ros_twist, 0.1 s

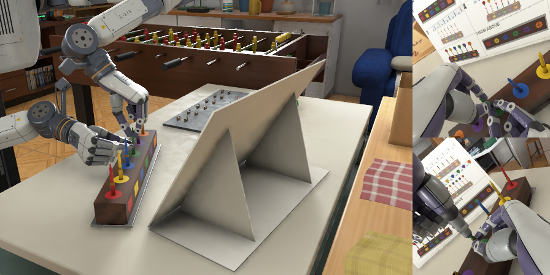R 438 127 73, 62 73 -28, 76 -65 0, 0, tips 15 38 124, 16 54 125, 6 45 63, -10 43 56, -22 42 51. L 444 137 107, 2 1 -100, -87 -49 -2, 0, tips 15 -40 124, 16 -55 125, 6 -44 66, -10 -41 58, -21 -40 52. Base. Camera 1098 -397 448, -58 71 -40, 78 63 0

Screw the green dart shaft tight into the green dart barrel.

right_twist: {linear: {x: 0.000, y: 0.000, z: 0.000}, angular: {x: 0.00, y: 0.00, z: 0.00}}
right_gripper: {position: 0.000}
right_thumb: {thumb_x: 0.001, thumb_y: -0.019, thumb_z: 0.005}
right_index: {index_x: 0.000, index_y: 0.014, index_z: 0.007}
right_middle: {middle_x: 0.001, middle_y: 0.001, middle_z: 0.010}
right_ring: {ring_x: 0.000, ring_y: -0.001, ring_z: 0.011}
right_little: {little_x: 0.003, little_y: -0.005, little_z: 0.010}
left_twist: {linear: {x: 0.006, y: -0.001, z: 0.002}, angular: {x: 0.05, y: 0.02, z: -1.91}}
left_gripper: {position: 0.000}
left_thumb: {thumb_x: 0.000, thumb_y: 0.000, thumb_z: 0.000}
left_index: {index_x: 0.000, index_y: 0.000, index_z: 0.000}
left_middle: {middle_x: 0.000, middle_y: 0.000, middle_z: 0.000}
left_ring: {ring_x: 0.000, ring_y: 0.000, ring_z: 0.000}
left_little: {little_x: 0.000, little_y: 0.000, little_z: 0.000}
cmd_vel: {linear: {x: 0.000, y: 0.000}, angular: {z: 0.00}}
